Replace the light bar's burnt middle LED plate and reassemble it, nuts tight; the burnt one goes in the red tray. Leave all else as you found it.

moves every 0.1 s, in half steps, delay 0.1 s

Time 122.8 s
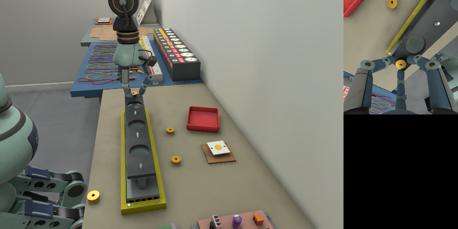C532 R470580409500600500405500469033t500476647i521512647m479512647e410454404

Rt500505500
R500500500t500505500i495497500m505497500
Rt500505500i495497500m505497500
Rt500504498i494497497m505497497
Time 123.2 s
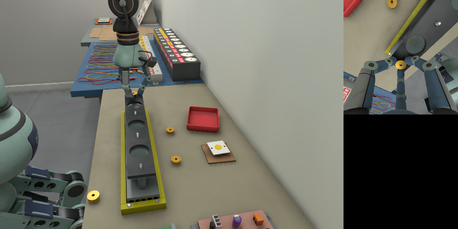C532 R470580409500600500405500468021t500482648i516509648m484509648e409454404

Rt500513493i483490490m517490490
Rt500522487i473485480m526485480
Rt500524486i471483478m529484478
Rm528485479
Rm528485480
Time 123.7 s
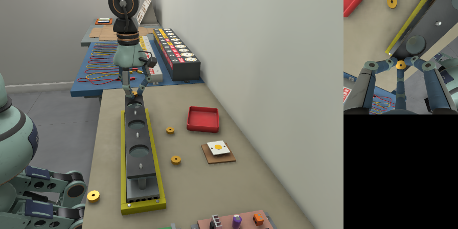C532 R470580410500600500405500468018t500483646i515509646m485508646e410454404

hold
R500498500500492500500m528486480
R500498500500452500500
R500498500500410500500
R500498500500388500500
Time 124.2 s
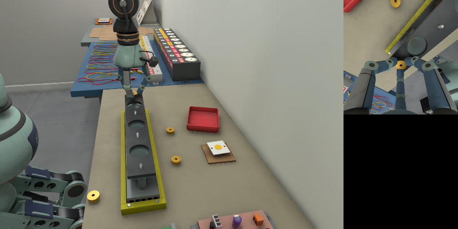C532 R470580410500600500416500446017t500484646i515509646m485507646e410454404

R500498500498386501500
R500498500498386501500
R500498500500394500500
R500498500500432500500
